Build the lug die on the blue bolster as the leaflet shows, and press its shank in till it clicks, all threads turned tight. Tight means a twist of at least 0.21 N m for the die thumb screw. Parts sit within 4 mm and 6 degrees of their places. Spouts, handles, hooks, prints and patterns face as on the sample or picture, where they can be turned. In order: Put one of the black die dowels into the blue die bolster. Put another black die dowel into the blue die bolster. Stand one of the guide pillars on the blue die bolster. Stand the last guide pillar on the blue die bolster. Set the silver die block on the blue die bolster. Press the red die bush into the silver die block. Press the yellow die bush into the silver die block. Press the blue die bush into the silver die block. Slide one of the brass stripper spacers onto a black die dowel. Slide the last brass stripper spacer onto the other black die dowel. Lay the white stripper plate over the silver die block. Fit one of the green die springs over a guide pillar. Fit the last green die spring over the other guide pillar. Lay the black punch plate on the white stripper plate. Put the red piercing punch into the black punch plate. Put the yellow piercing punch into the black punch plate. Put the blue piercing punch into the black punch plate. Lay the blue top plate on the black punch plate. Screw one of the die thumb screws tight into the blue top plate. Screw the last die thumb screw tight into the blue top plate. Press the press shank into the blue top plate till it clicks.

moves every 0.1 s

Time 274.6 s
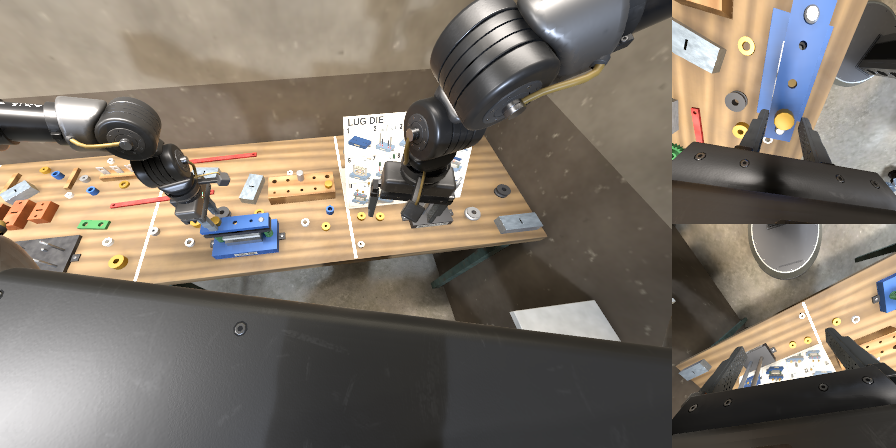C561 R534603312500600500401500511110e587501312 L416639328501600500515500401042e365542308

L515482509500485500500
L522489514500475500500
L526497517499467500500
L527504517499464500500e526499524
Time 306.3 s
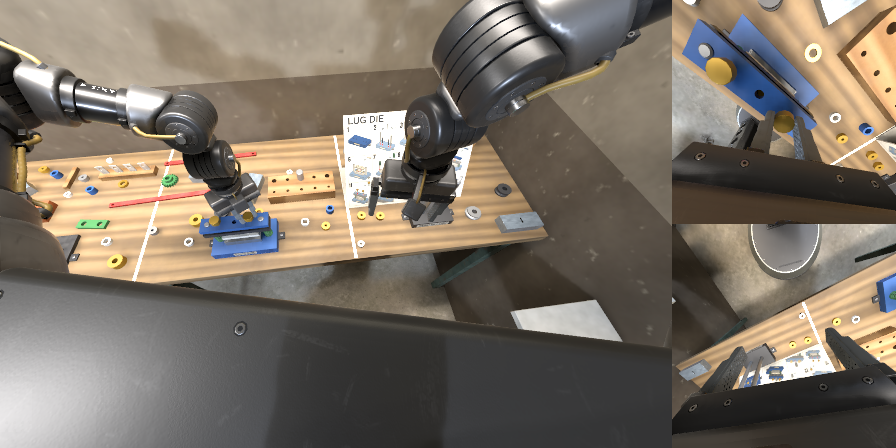C562 R534602312500600500401500511110e587501311 L439639331502600498579500561026e385542325

L500500499500518500500
L500500499500518500500
L500500499500518500500
L500500499500518500500
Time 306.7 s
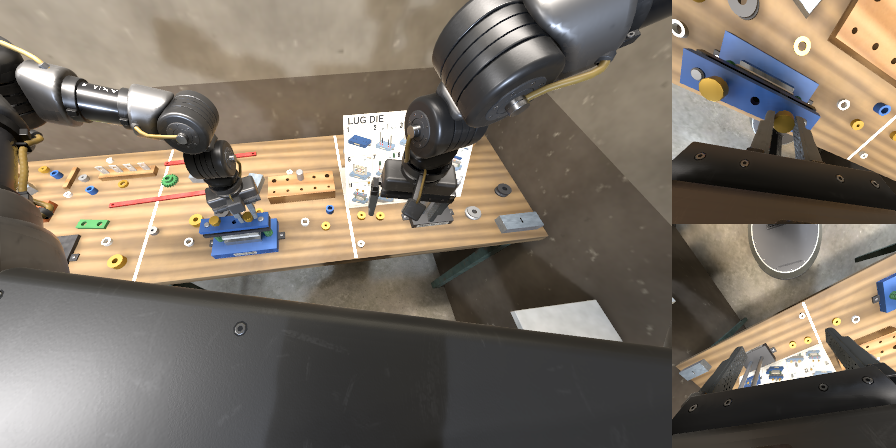C561 R534602312500600500401500511110e587501311 L439639331501600498593500535026e385542325

L500500499500517500500e504495502
L500500499500518500500
L500500499499518500500
L500500499499518500500
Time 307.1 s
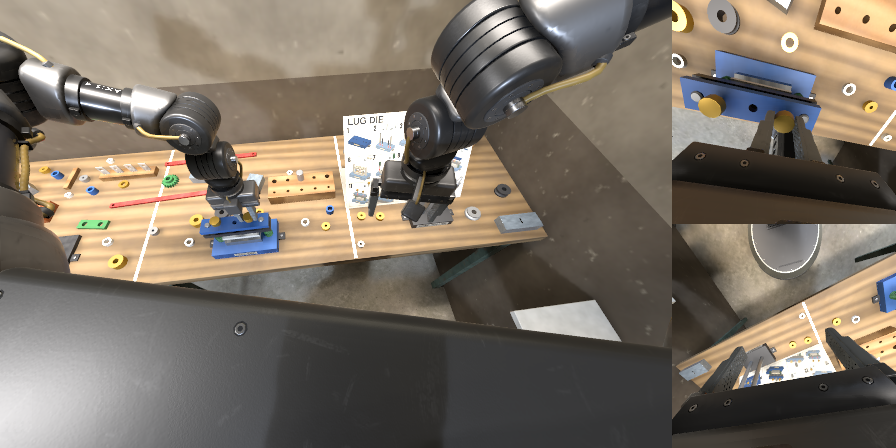C561 R534602312500600500401500511110e587501312 L439640331500600497599500510026e386541326

L500500499500517500500
L500500499500518500500
L500500499500518500500
L500500499500518500500
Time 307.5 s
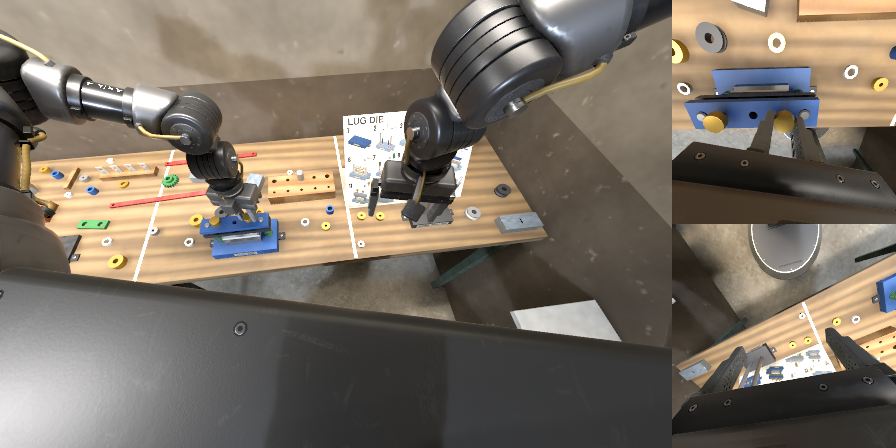C561 R534602312500600500401500511110e587501312 L439640331499600497599500485026e387541326

L500500499500517500500
L500500499500517500500
L500500499500518500500
L500500499500518500500
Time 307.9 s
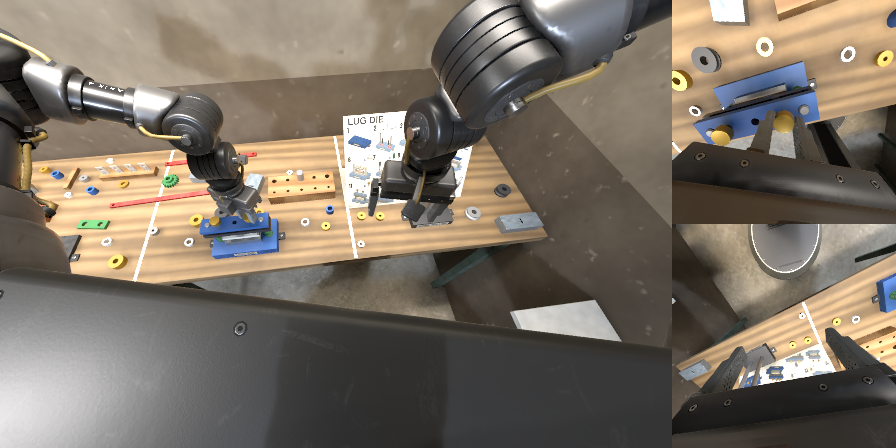C561 R534602312500600500401500511110e587501312 L439640331499600498592500461026e387541326

L500500499500518500500
L500500499500518500500
L500500499499518500500e502497501
L500500500499518500500
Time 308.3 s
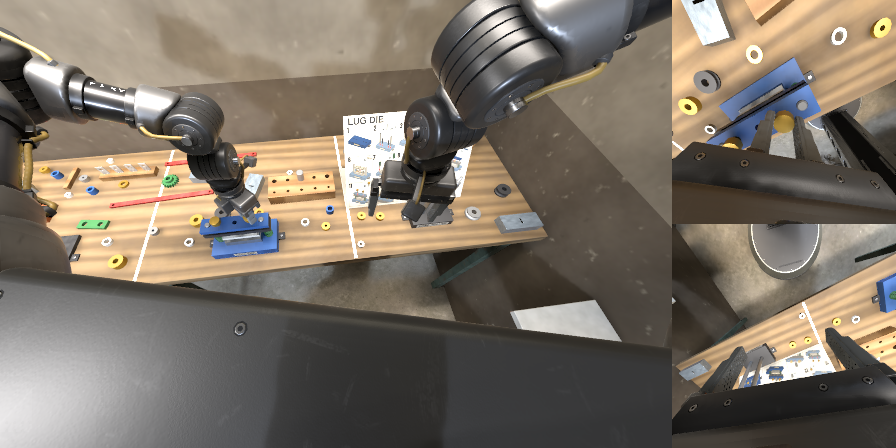C561 R534602312500600500401500511110e587501312 L439640331498600498579500438026e388541327

L500500499500514500500
L500500499500507500500
hold
hold
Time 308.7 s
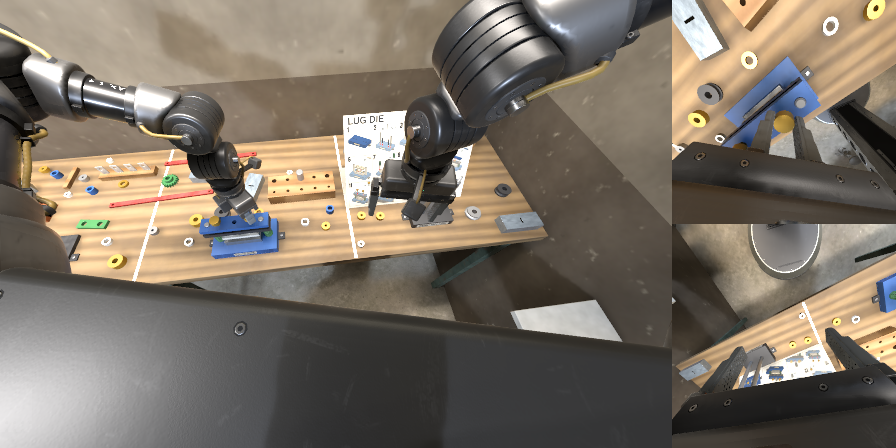C561 R534602312500600500401500511110e587501311 L439640331498600498570500429026e388540327

hold
L500500499500507500500
L500500499500514500500
L500500499500518500500
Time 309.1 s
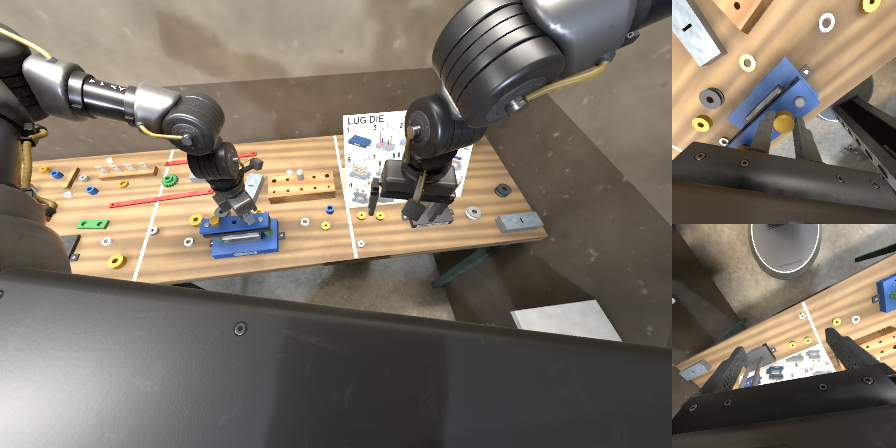C561 R534602312500600500401500511110e587501311 L439640331498600498563500422026e388540327

L500500499500518500500
L500500500500518500500
L500500500500518500500
L500500500500518500500e503497501
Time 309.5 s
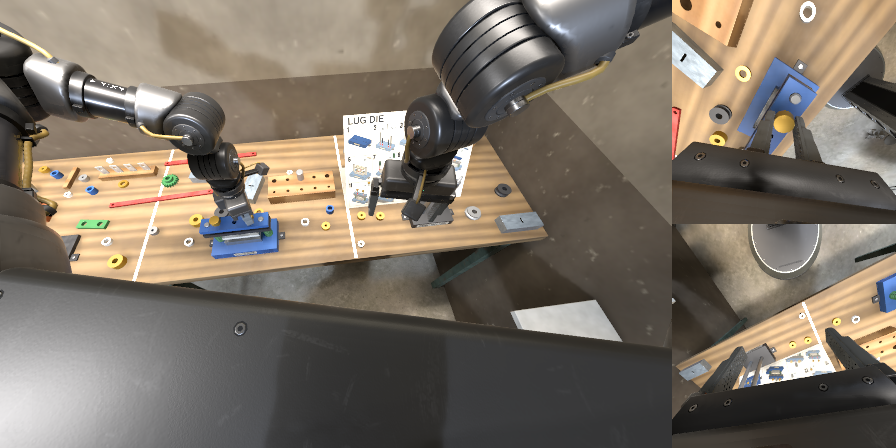C561 R534602312500600500401500511110e587501312 L439640331497600499541500409026e388540327

L500500499500518500500
L500500499500517500500
L500500500500518500500
L500500500500518500500
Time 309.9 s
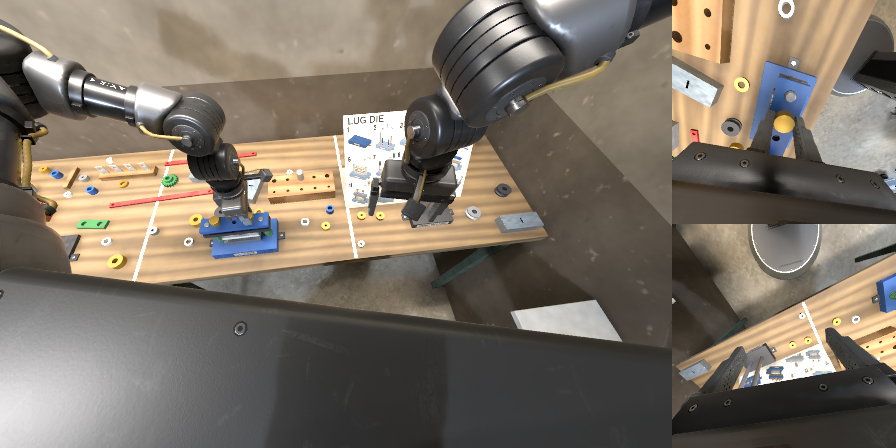C562 R534602312500600500401500511110e587501311 L439640331497600500516500401026e389539327

L500500500500518500500
L500500500500517500500
L500500500500517500500
L500500500500518500500
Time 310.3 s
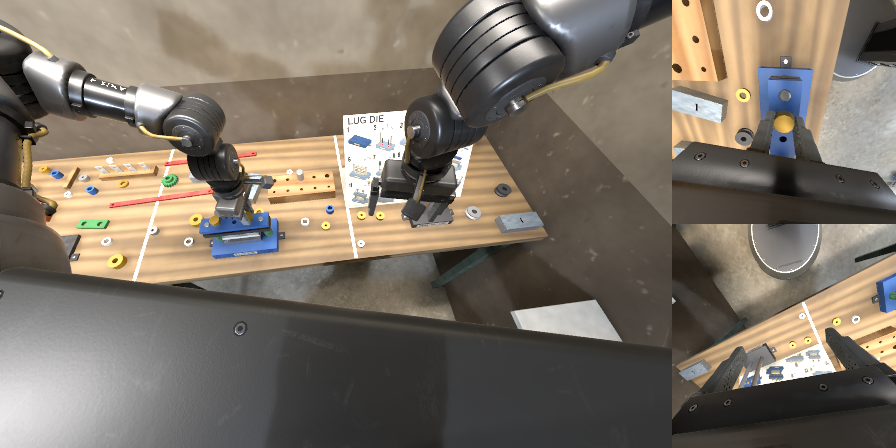C561 R534602312500600500401500511110e587501312 L439640331497600500491500400026e389539327

L500500500500518500500
L500500500500518500500e500497500
L500500500500518500500
L500500500500518500500
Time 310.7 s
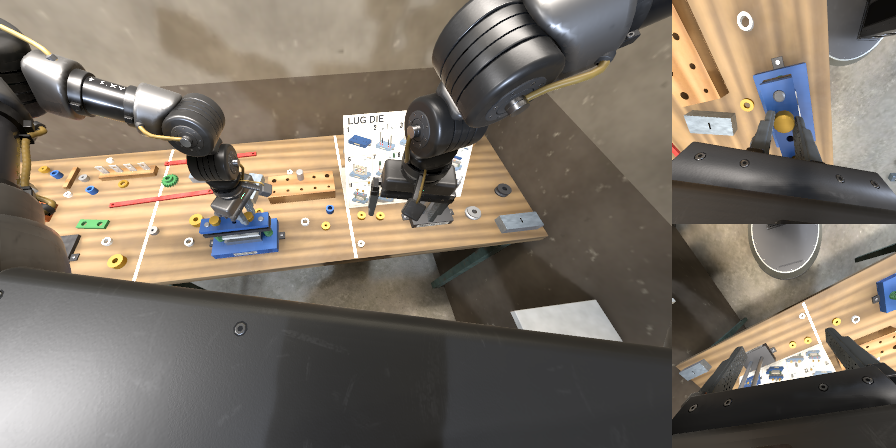C561 R534602312500600500401500511110e587501312 L439639331497600501466500406026e389539327

L500500500500517500500
L500500500500518500500
L500500500500518500500
L500500500500518500500
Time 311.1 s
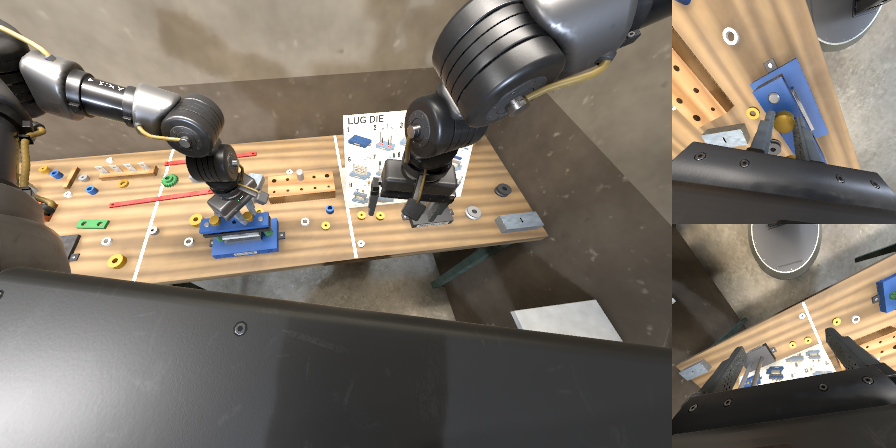C561 R534602312500600500401500511110e587501312 L439639331498600502445500416026e389539327

L500500500500517500500
L500500500500518500500e500497500
L500500500500518500500
L500500500500518500500
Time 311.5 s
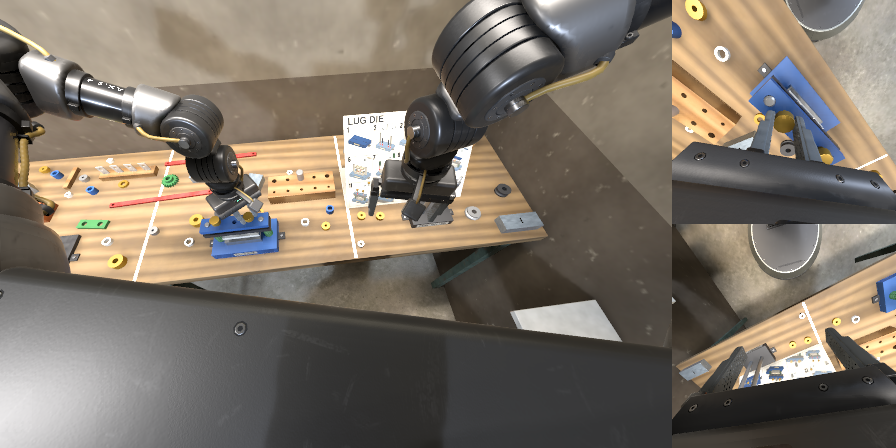C561 R534602312500600500401500511110e587501312 L439640331498600502424500435026e388539327

L500500500500518500500
L500500500500518500500
L500500500500517500500
L500500500500518500500
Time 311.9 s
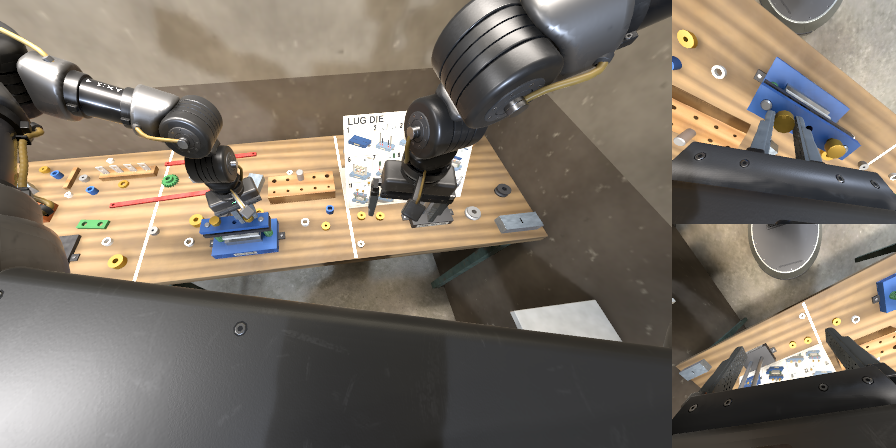C561 R534602312500600500401500511110e587501312 L439640331499600503411500454026e388539327

L500500500500517500500
L500500500500511500500
hold
hold
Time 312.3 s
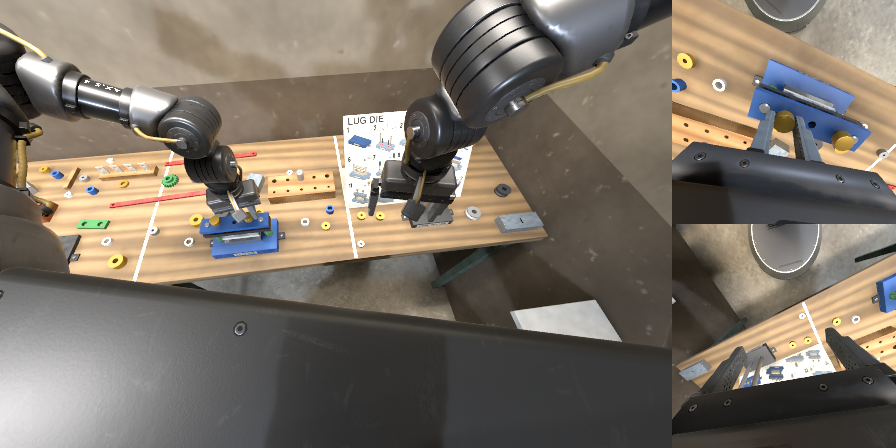C561 R534602312500600500401500511110e587501312 L439640331499600503404500472026e388539326

L500500500500500500511
hold
hold
hold
L500500500500499500500
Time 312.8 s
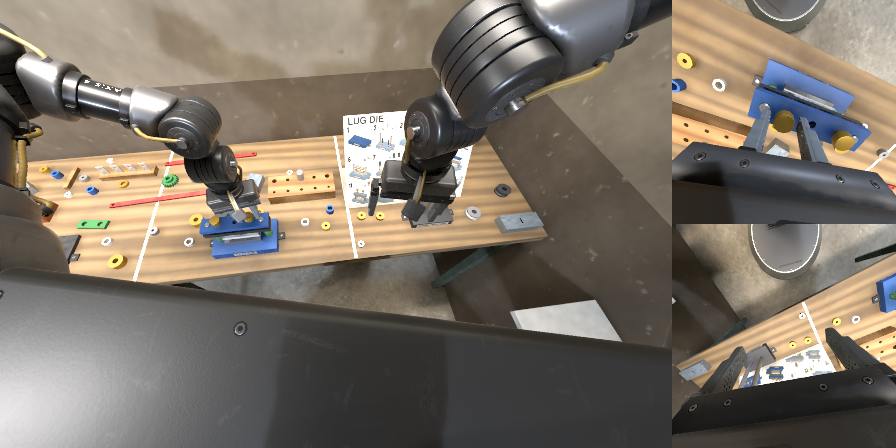C561 R534602312500600500401500511110e587501312 L439640331499600503404500472037e388539326

L500500500500493500500
L500499500500486500500e503497501
L500499499500482500500
L500500499500482500500
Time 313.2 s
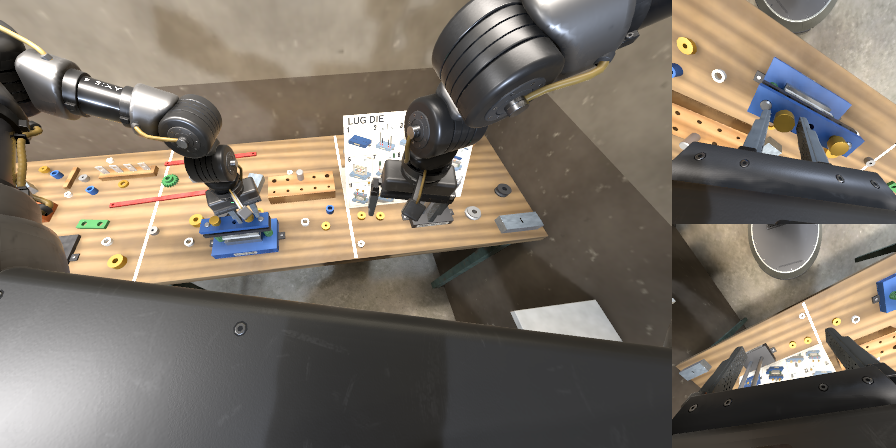C561 R534602312500600500401500511110e587501312 L439640332499600503409500459037e388538327

L500500499500482500500
L500500500500482500500
L500500500500482500500
L500500500500482500500
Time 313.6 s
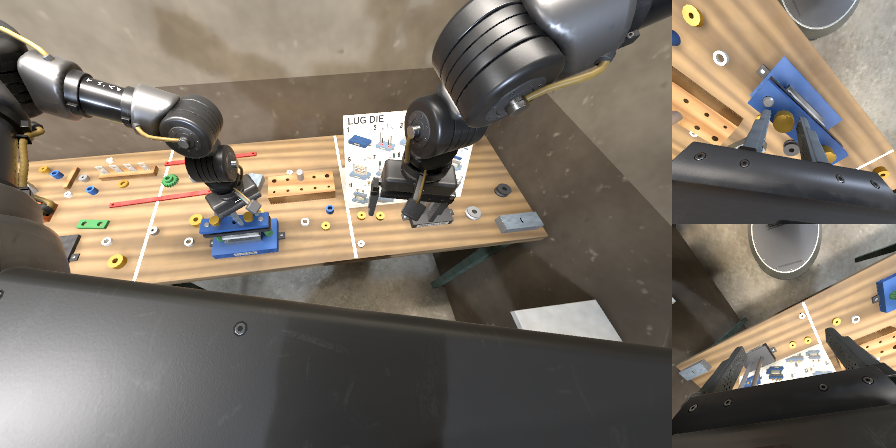C561 R534602312500600500401500511110e587501312 L439640331498600502424500435037e388539327

L500500500500482500500
L500500500500482500500
L500500500500482500500
L500500500500483500500e502497501
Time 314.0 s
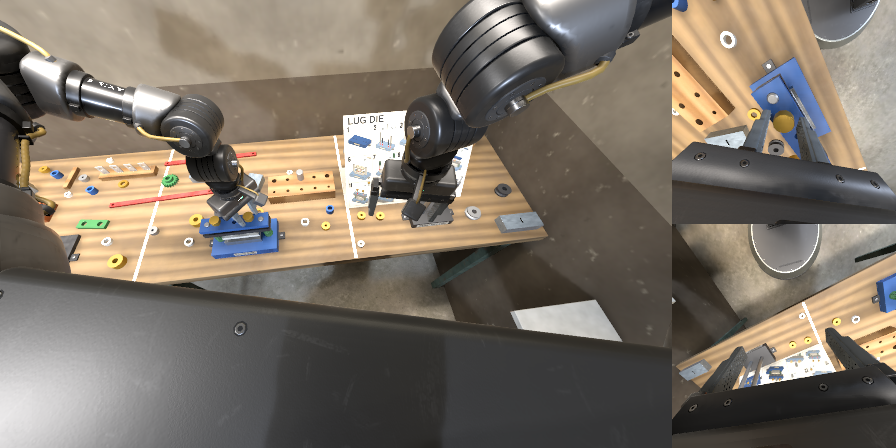C561 R534602312500600500401500511110e587501312 L439640331498600502444500417037e388539327

L500500500500483500500
L500499500500482500500
L500500499500482500500
L500500499500482500500
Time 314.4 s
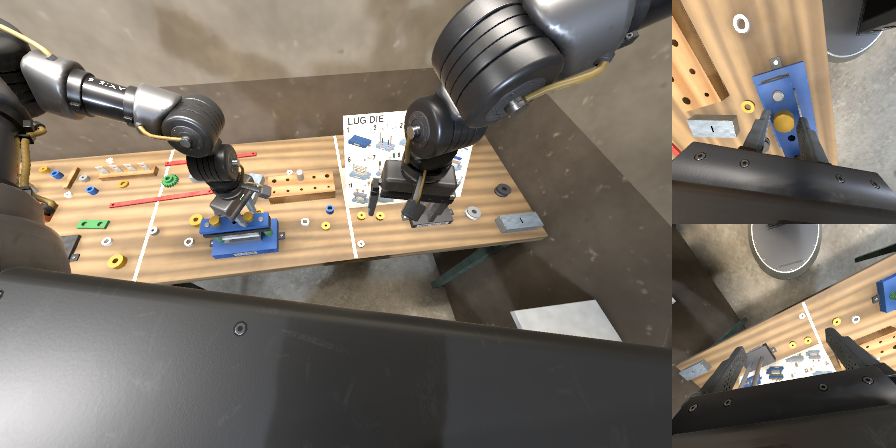C561 R534602312500600500401500511110e587501312 L439640331497600501467500406037e389539327

L500500500500482500500
L500500500500482500500
L500500500500483500500
L500500499500483500500
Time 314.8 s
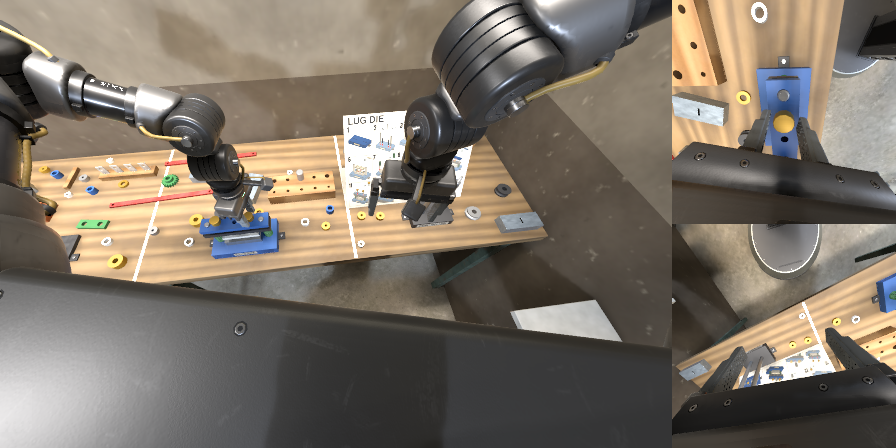C561 R534602312500600500401500511110e587501312 L439640331497600500492500400037e389539327

L500500499500482500500
L500500499500482500500
L500499500500482500500
L500499500500483500500e501497500
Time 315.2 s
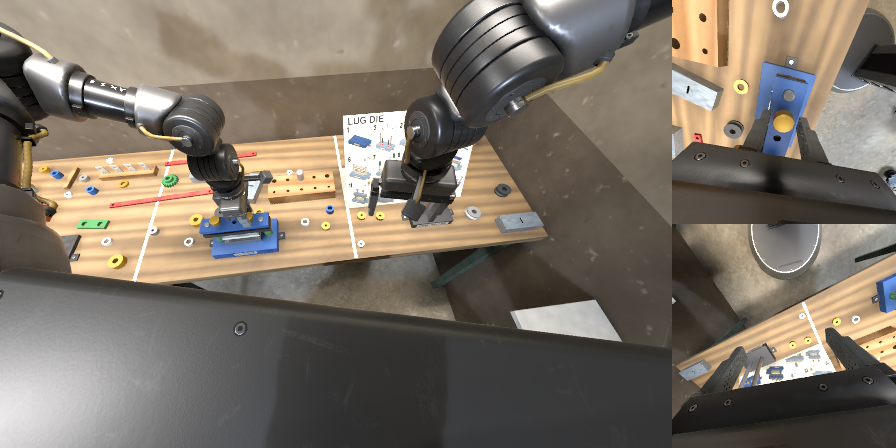C561 R534602312500600500401500511110e587501312 L439640331497600499517500402037e388540327

L501500500500483500500
L501500500500482500500
L500500500500482500500
L499500499500482500500
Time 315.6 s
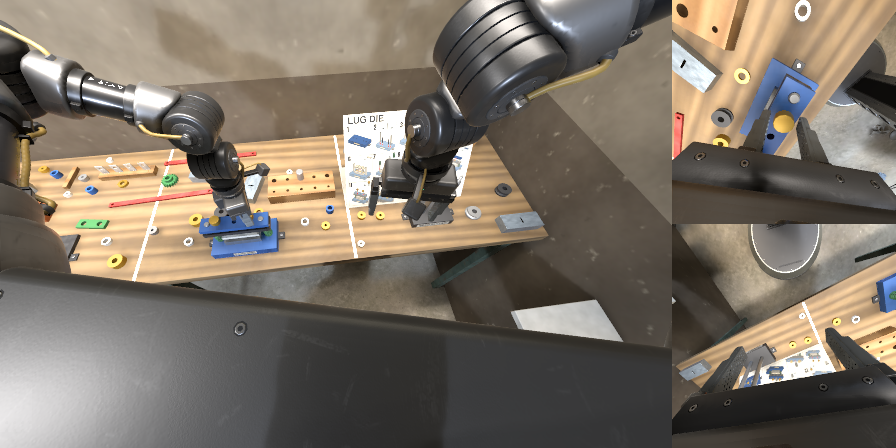C561 R534602312500600500401500511110e587500311 L439639331498600499542500409037e388539327

L500500499500482500500
L500500500500483500500
L501500500500482500500
L501500500500482500500
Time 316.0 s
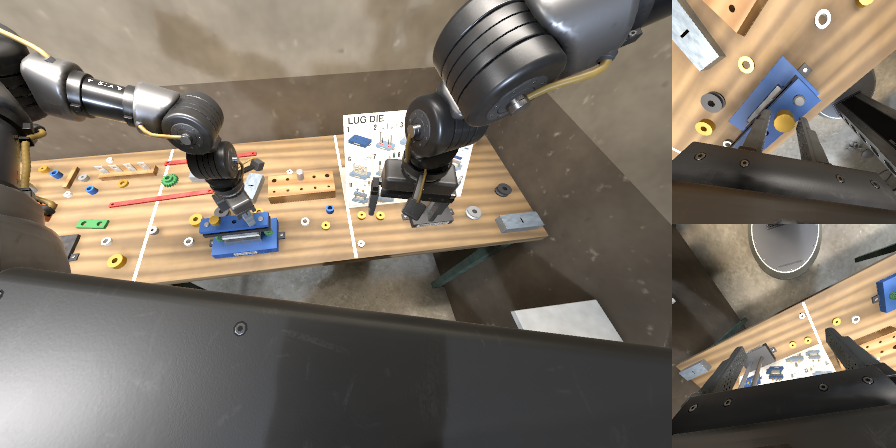C561 R534602312500600500401500511110e587500311 L439639331498600498564500423037e388540327

L500500499500482501500
L500500499500483501500
L500499500500483500500e501498500
L500499500500482500500
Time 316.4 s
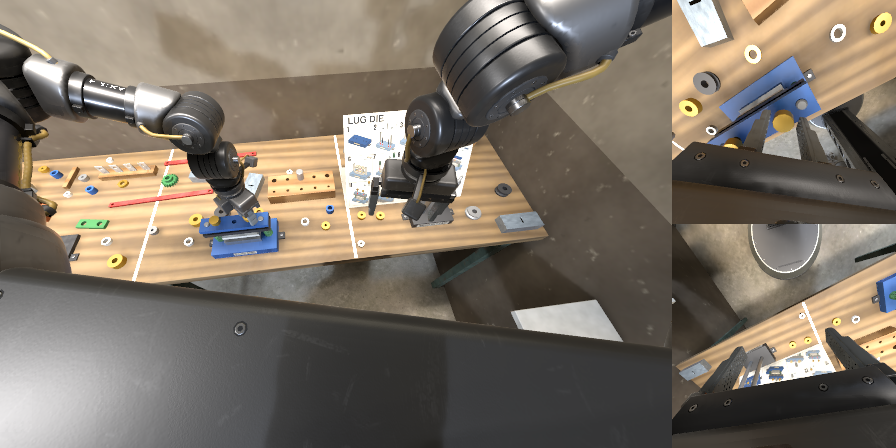C561 R534602312500600500401500511110e587500311 L439639331498600497581500441037e388540327

L500500500500482500500
L500500500500482500500
L500500500500482500500
L500500500500482500500
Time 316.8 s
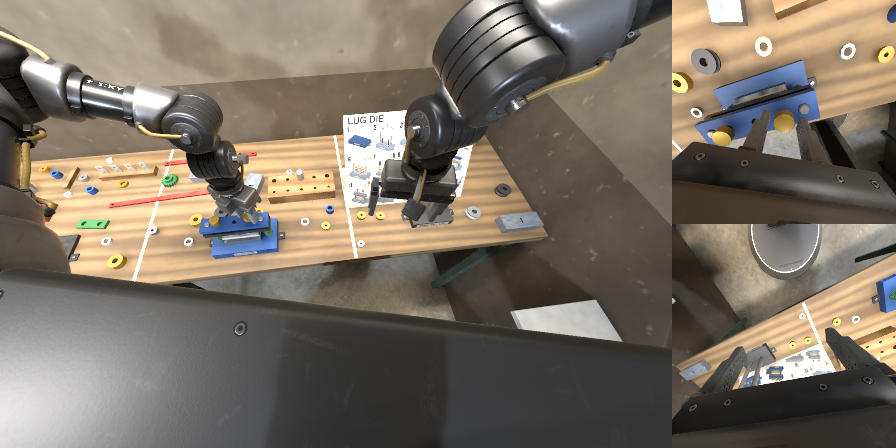C561 R534602312500600500401500511110e587501312 L439640331499600497593500464037e387541326

L500500500500482500500
L500500500501483500500
L500500500500483500500
L500500499500482500500e501497500
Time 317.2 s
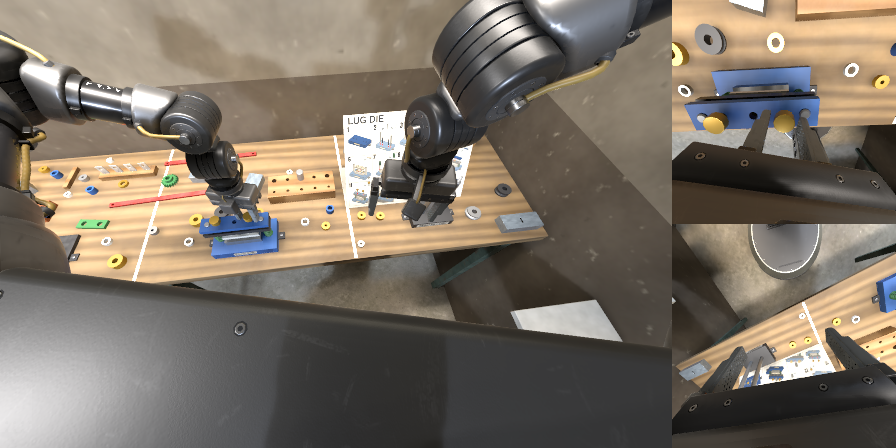C561 R534602312500600500401500511110e587501312 L439640331499600497599500489037e386542326

L500500499500482500500
L501499500500482500500
L501499500500482500500
L500500500500482500500
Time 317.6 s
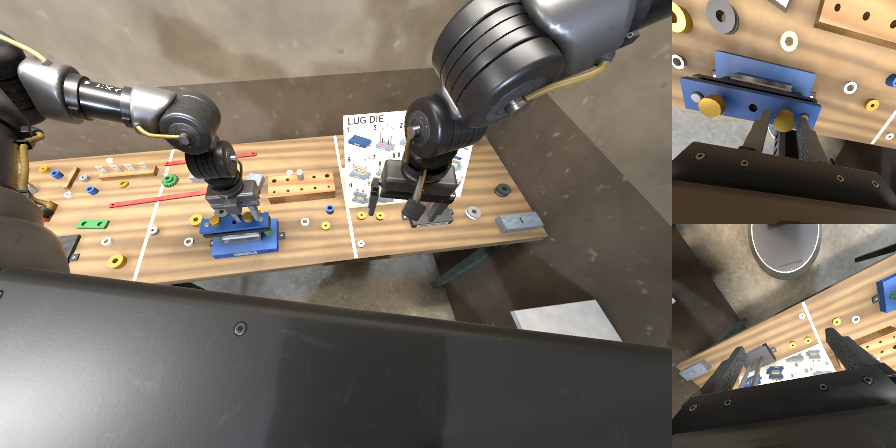C561 R534602312500600500401500511110e587501312 L439640331500600497599500515037e386541326

L500500500500483500500
L500500500500482500500
L501500500500482500500
L501500500500483500500
